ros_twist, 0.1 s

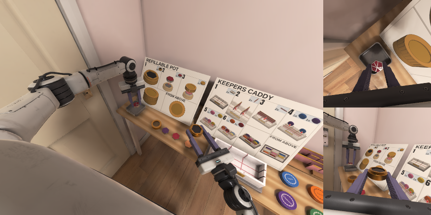R 471 10 128, 73 68 -1, 68 -73 -1, 59. L 559 388 70, -1 0 -100, 77 -64 0, 37. Base. Camera 143 32 592, 63 27 -73, 40 -92 0

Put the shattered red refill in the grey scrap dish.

right_twist: {linear: {x: 0.000, y: 0.000, z: 0.000}, angular: {x: 0.00, y: 0.00, z: 0.00}}
right_gripper: {position: 0.045}
left_twist: {linear: {x: 0.011, y: 0.034, z: -0.021}, angular: {x: -0.02, y: -0.02, z: 0.05}}
left_gripper: {position: 0.029}
cmd_vel: {linear: {x: 0.000, y: 0.000}, angular: {z: 0.00}}
